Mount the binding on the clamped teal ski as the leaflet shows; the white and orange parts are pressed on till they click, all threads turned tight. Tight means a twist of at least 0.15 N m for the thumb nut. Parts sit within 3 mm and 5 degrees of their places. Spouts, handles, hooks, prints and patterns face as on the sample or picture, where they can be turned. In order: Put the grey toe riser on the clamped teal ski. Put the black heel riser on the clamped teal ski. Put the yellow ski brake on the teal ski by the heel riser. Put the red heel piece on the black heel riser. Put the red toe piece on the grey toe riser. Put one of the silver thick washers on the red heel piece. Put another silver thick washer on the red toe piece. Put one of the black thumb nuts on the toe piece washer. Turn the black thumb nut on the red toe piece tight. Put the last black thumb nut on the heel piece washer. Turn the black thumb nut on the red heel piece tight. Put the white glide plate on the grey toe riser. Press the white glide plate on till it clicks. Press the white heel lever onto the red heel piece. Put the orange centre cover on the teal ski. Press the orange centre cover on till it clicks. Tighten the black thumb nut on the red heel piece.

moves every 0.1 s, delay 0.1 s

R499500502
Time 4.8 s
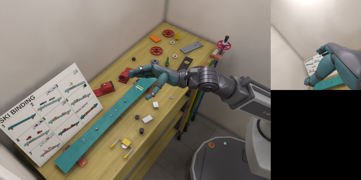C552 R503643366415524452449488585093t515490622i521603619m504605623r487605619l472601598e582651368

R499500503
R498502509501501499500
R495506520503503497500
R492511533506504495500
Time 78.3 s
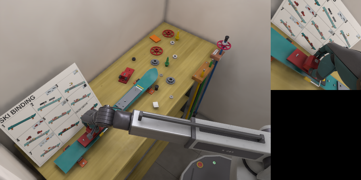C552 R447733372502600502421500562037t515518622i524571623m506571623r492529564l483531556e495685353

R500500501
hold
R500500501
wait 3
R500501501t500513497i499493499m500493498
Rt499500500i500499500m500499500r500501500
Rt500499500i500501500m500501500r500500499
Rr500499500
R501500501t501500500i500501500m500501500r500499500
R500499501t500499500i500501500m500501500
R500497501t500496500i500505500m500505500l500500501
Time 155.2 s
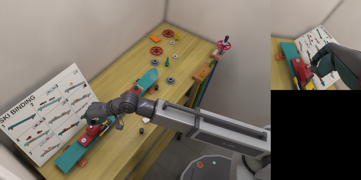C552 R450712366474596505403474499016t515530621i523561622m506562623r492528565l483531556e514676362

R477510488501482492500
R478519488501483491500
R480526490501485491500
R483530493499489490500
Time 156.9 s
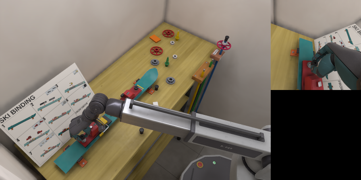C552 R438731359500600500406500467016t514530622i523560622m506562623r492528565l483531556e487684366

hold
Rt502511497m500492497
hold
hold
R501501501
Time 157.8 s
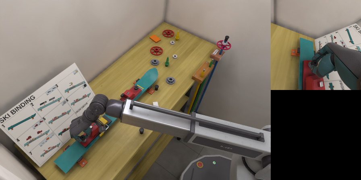C552 R438733358500600500406500467017t515530622i523560622m506562623r492528565l483531556e488685366

R500505501
R500505501
R500505501
R500504501
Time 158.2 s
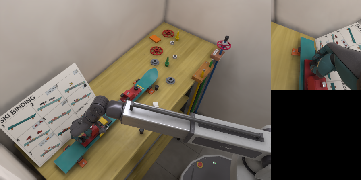C552 R438735358500600500406500467016t515530622i523561622m506562623r492528565l483531556e488687365

R500499501
hold
hold
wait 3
R500500501500513500500
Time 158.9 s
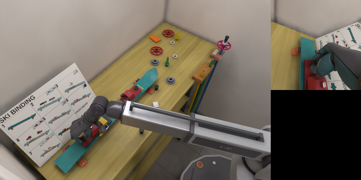C552 R438735358500600500406500467016t515530622i523561622m506562623r492528565l483531556e488687365

R500501501500526500500i500496499m499491496
R500501501500535500500
R500501502500539500500
R500500501500538500500
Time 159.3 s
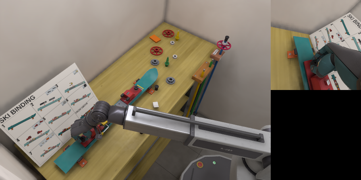C552 R438735358500600500400500506016t515530622i524560622m506562623r492528565l483531556e491687354

R499500502500532500500
R500500502500519500500
R500500501501507500500
hold
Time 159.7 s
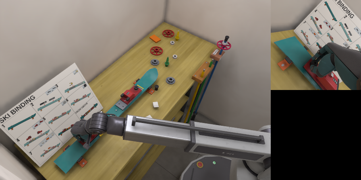C552 R438735358500600499409500542016t515530622i524560622m506562623r492528565l483531556e490687348

hold
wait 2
Rt500505499i500498500m500496499
Rt499500500i500499500m500501500r500500501
Rt500499500i500501500r500500499
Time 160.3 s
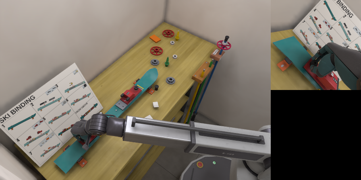C552 R438735358500600500410500543017t515530622i524561622m506562623r492528565l483531556e489687347

Rr500500499
Rt500499500i500502500m500501500r500500499
Ri500503500
Rt500495500i500506500m500505500r500500501
Rt500494500i500508500m500508500r499501506l499500505
hold
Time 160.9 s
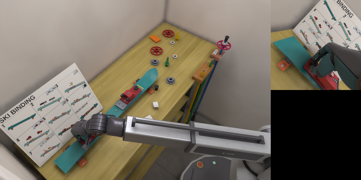C552 R438735358500600500410500543025t515526622i524566623m506566623r492528566l483531557e489687347

Rt500499500i500504500l499501509
Ri500502500m501501500r500502507l500501507
Rl500501505
R495500500r500501503
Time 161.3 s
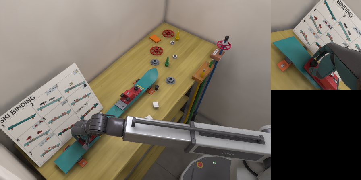C552 R438735358500600500410500543033t515523622i524571623m506572623r492530574l482531566e489687347

R485500499r500501502l500501504
R479500501l500501504
R479499506
R484500513
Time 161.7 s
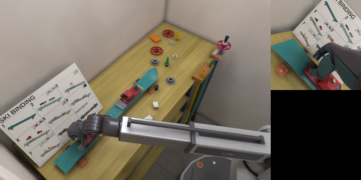C552 R433735358500600500410500543038t516518623i524572623m507572623r492531577l482532569e484687347

R492500520t497507499
R503500520t495506499
R513500515t493503499
R518500506t494498500
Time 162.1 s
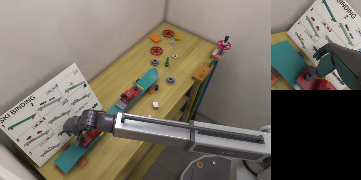C552 R429735364500600500410500543030t518527621i524572623m507572623r492532578l482532570e480687352

R519500496t496496500
R514500488t499495501
R505500484t501495501
R495500484t504495501
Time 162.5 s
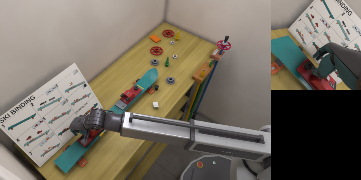C552 R436735362500600500410500543031t510525621i524572623m507572623r492532578l482532570e488687350

R486500488t506498501
R481500498t507502500
R481500508t506506500
R487500516t502509499
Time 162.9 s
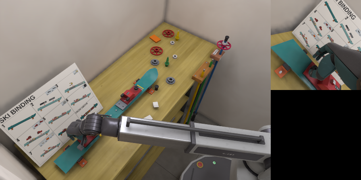C552 R432735358500600500410500543042t515515623i524572623m507572623r492532578l482532570e483687347

R496500521t498510499
R506500519t494508499
R515500512t492503499
R519501502t493498500
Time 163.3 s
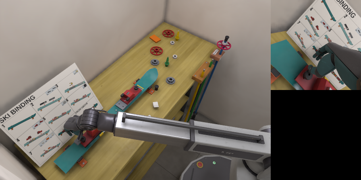C552 R429735364500600500410500543028t520528621i524572623m507572623r492532578l482532570e481687352

R517501492t495495501
R509500485t497492501
R500500483t500492502
R490500485t504493501
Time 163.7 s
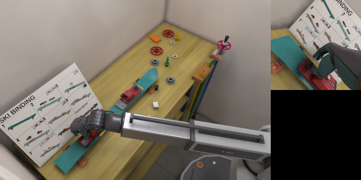C552 R436735361500600500410500543031t508525621i524572623m507572623r492532578l482532570e487687349

R482500492t507498501
R480500503t508503500
R483500513t506509500
R491500519t502512499
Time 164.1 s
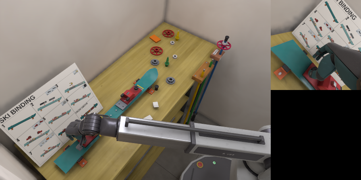C552 R431735358500600500410500543044t516513623i524572623m507572623r492532578l482532570e482687347

R502500521t497512498
R511500516t493508499
R518501507t491501500
R518501497t493496501
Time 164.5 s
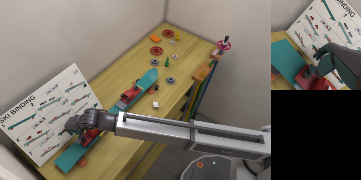C552 R431735365500600500410500543025t519531620i524572623m507572623r492532578l482532570e484687353

R514501488t495492501
R505500484t498490502
R494500483t502491502
R486500488t506494501
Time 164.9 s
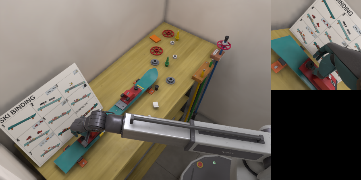C552 R436735360500600500410500543034t508523621i524572623m507572623r492532578l482532570e487687348

R481500498t508500501
R481500508t507505500
R486500517t504509499
R496500520t500512498
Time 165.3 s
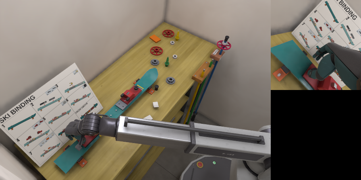C552 R430735359500600500410500543044t517513623i524572623m507572623r492532578l482532570e481687348

R507500520t494511498
R515501513
R519501503t490498501
R516501493t493494502
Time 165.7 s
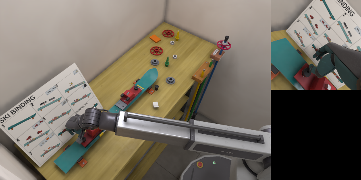C552 R432735365500600500410500543025t517532620i524572623m507572623r492532578l482532570e485687353

R510500485t496492502
R504500486t499491502
R501500492t504493502
R499500498t505496501
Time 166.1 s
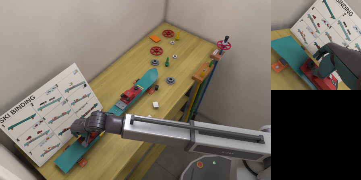C552 R436736361500600500410500543032t509524621i524572623m507572623r492532578l482532570e488688349

Rt505498501
Rt503501500
R499500501t502503500
R497500500t501503499
